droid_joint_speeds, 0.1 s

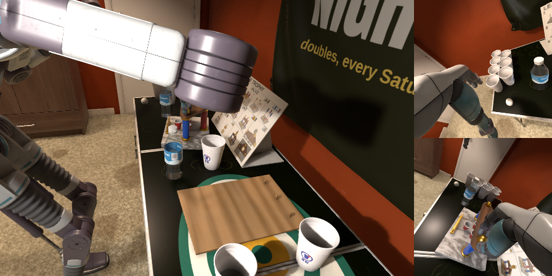R joints 103 35 -102 120 57 -43 26, 538 95 183, 1 2 -100, 34 94 2, 18, tips 22 38 153, 33 75 154, 8 77 155. L joints -15 31 62 143 47 -90 22, 314 581 284, 2 2 -100, -87 -50 -3, 119, tips 21 14 152, 30 -130 154, 6 -130 154. Torso joints 477. Base. Camera 333 -846 624, 26 81 -52, 96 -28 5

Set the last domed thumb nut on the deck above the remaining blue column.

[-0.18, 0.02, 0.19, 0.19, -0.69, -0.43, 0.99, 0.98, 0.000, 0.000, 0.000, 0.000, 0.000, 0.000, 0.000, 0.000, 0.000, 0.01, 0.01, 0.02, 0.01, 0.02, -0.01, 0.01, 0.00, 0.000, 0.000, 0.000, 0.000, 0.000, 0.000, 0.000, 0.000, 0.000, -0.008, 0.000, 0.000, 0.00]
